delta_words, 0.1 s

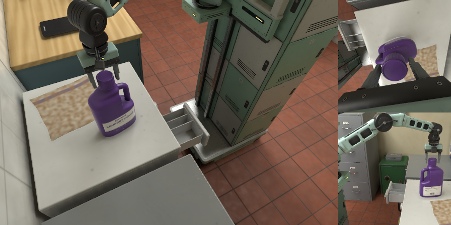R -202 523 532, 0 100 0, -86 0 -52, 71. Camera 1642, 2 80 60, 100 -3 0

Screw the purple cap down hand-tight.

R right 1 up 17 ccw 11
